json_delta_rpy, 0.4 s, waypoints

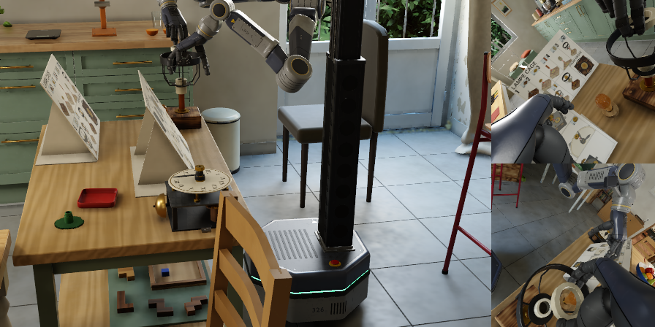R 506 35 1093, 0 0 -100, -32 95 0, 53, tips 15 10 124, 24 78 125, 6 78 125, -10 43 56, -22 42 50. L 482 280 1062, 0 0 -100, -94 34 0, 96, tips 15 12 123, 24 -106 124, 6 -107 125, -10 -39 70, -22 -38 61. Base. Camera 577 2427 1576, -12 -92 -36, -99 13 1

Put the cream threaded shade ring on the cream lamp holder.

{"right": {"position": {"x": -1.8, "y": 2.8, "z": -7.6}, "rotation": {"roll": 0.0, "pitch": 0.1, "yaw": 2.0}, "grip": 0.39, "thumb": {"thumb_x": 0.0, "thumb_y": 22.0, "thumb_z": -3.0}, "index": {"index_x": -1.0, "index_y": -10.0, "index_z": -2.0}, "middle": {"middle_x": 0.0, "middle_y": -10.0, "middle_z": -3.0}, "ring": {"ring_x": -0.2, "ring_y": 0.2, "ring_z": -0.1}, "little": {"little_x": 0.7, "little_y": -0.8, "little_z": 0.5}}, "left": {"grip": 0.85, "thumb": {"thumb_x": -0.1, "thumb_y": -10.5, "thumb_z": 2.0}, "index": {"index_x": 0.0, "index_y": 14.0, "index_z": 1.0}, "middle": {"middle_x": 0.0, "middle_y": 12.0, "middle_z": 0.0}, "ring": {"ring_x": 0.0, "ring_y": -1.3, "ring_z": -4.2}, "little": {"little_x": 0.6, "little_y": -0.3, "little_z": -1.3}}}
